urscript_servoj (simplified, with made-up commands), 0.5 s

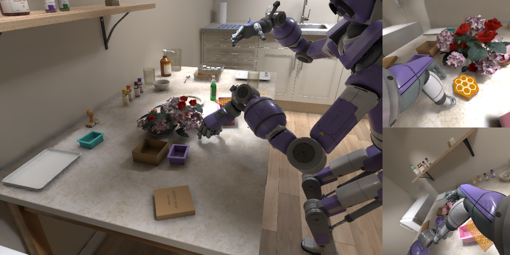R joints 75 61 -16 126 -87 54 -105, 476 -108 344, -6 94 -34, 100 4 -4, 96, tips 15 -12 123, 21 106 124, 4 106 125, -13 107 122. L joints 62 30 -38 112 8 -91 88, 572 145 19, 24 -28 -93, -76 -65 0, 41, tips 15 -8 125, 15 -86 126, 6 -43 74, -10 -40 66. Torso joints 329. Camera 359 1018 526, 28 -84 -47, -95 -30 -2
right: servoj([1.3049, 1.0583, -0.2771, 2.1984, -1.5131, 0.9363, -1.8255])
right: rq_move(0)
right: set_thumb([0.015, -0.012, 0.123])
right: set_index([0.021, 0.106, 0.124])
right: set_middle([0.004, 0.106, 0.125])
right: set_ring([-0.013, 0.107, 0.122])
left: servoj([1.0879, 0.5169, -0.6636, 1.9570, 0.1386, -1.5814, 1.5412])
left: rq_move(145)
left: set_thumb([0.015, -0.008, 0.125])
left: set_index([0.015, -0.086, 0.126])
left: set_middle([0.006, -0.043, 0.074])
left: set_ring([-0.010, -0.040, 0.066])
set_torso([0.329])

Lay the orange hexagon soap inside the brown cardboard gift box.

left: servoj([1.1071, 0.5144, -0.6524, 1.9765, 0.1532, -1.6175, 1.5302])
left: rq_move(118)
left: set_thumb([0.015, -0.001, 0.125])
left: set_index([0.015, -0.093, 0.126])
